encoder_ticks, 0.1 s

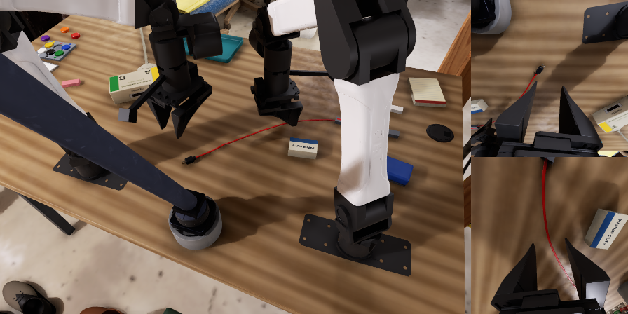R joints 40 22 100 62 88 -79, 339 -112 26, -8 -1 -100, -87 -48 7, 55. L joints 57 -6 114 73 90 39, 148 111 106, -2 2 -100, 31 95 1, 45. Camera -222 -197 570, 57 25 -78, 33 -94 -6
2505,2300,3182,2753,3046,1151,55,2699,1984,3341,2881,3068,2492,45

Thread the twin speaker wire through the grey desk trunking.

2512,2296,3189,2750,3046,1138,55,2699,1984,3341,2881,3068,2492,45
